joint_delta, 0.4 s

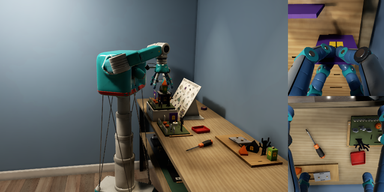R joints 72 76 -48 118 104 -102 -13, 381 -305 364, 0 1 -100, 30 95 1, 126, tips 0 -73 123, 72 0 123, 0 72 123, -72 0 123. L joints 47 106 -118 75 149 -36 -74, 137 757 89, -1 0 -100, -96 29 1, 4, tips 0 8 123, 8 0 123, 0 -10 123, -10 0 122. Torso joints 557. Base. Camera 780 -1768 658, -32 92 -23, 94 33 0

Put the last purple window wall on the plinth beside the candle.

Rt500500500 L558613578644278445671496t500490494i487500492m500515492r513500493 B500500500
